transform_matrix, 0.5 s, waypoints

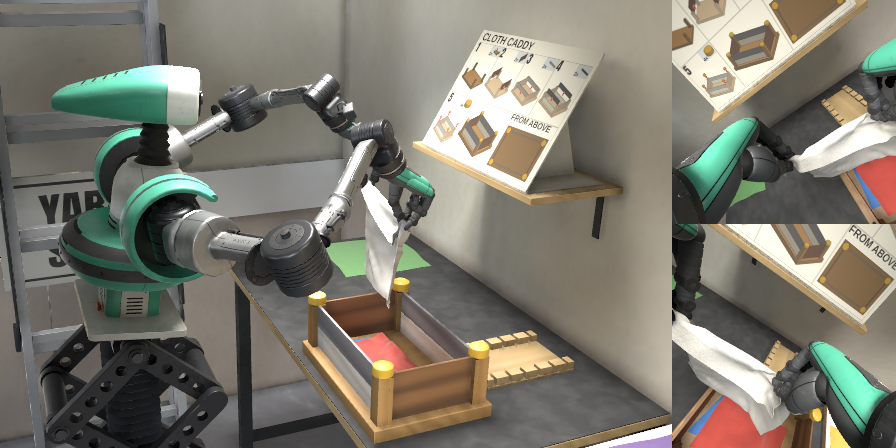R 501 -234 1129, -2 12 -99, 100 2 -2, 0, tips 18 41 122, 24 47 125, 6 44 123, -10 43 56, -22 42 51. L 494 -68 1167, -1 -6 -100, -100 -2 1, 0, tips 14 -39 125, 24 -49 125, 7 -51 127, -10 -43 56, -22 -42 51. Base. Camera -215 -1569 1660, 37 87 -34, 92 -38 2
right matrix: -0.017 1.000 -0.022 0.501 0.992 0.020 0.123 -0.234 0.123 -0.019 -0.992 1.129; gripper: 0.000; thumb: 0.018 0.041 0.122; index: 0.024 0.047 0.125; middle: 0.006 0.044 0.123; ring: -0.010 0.043 0.056; little: -0.022 0.042 0.051
left matrix: 0.020 -1.000 -0.009 0.494 -0.998 -0.019 -0.058 -0.068 0.057 0.010 -0.998 1.167; gripper: 0.000; thumb: 0.014 -0.039 0.125; index: 0.024 -0.049 0.125; middle: 0.007 -0.051 0.127; ring: -0.010 -0.043 0.056; little: -0.022 -0.042 0.051
base: 0.000 0.000 0.000

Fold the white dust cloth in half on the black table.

right matrix: -0.027 0.999 -0.025 0.486 0.992 0.030 0.123 -0.286 0.124 -0.021 -0.992 1.127; thumb: 0.020 0.071 0.105; index: 0.017 0.028 0.115; middle: 0.004 0.030 0.113; little: -0.021 0.041 0.051
left matrix: 0.028 -1.000 -0.008 0.477 -0.998 -0.028 -0.058 -0.120 0.058 0.010 -0.998 1.166; thumb: 0.020 -0.083 0.100; index: 0.017 -0.029 0.115; middle: 0.003 -0.029 0.112; ring: -0.011 -0.043 0.056; little: -0.021 -0.042 0.051
